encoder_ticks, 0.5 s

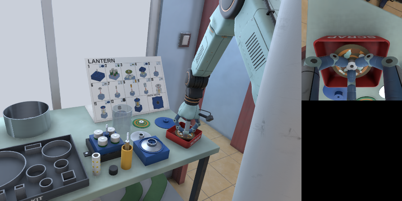R joints 19 39 104 4 32 -105, 461 -163 24, 0 1 -100, 13 99 1, 17, tips 0 -17 132, 14 8 132, -14 8 132. Torso joints 309. Camera -107 358 503, 79 -46 -41, -46 -88 10
2265,2493,3233,2092,2413,858,17,0,-17,132,14,8,132,-14,8,132,309

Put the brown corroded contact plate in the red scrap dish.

2264,2517,3232,2094,2389,856,14,0,-17,132,14,8,132,-14,8,131,309
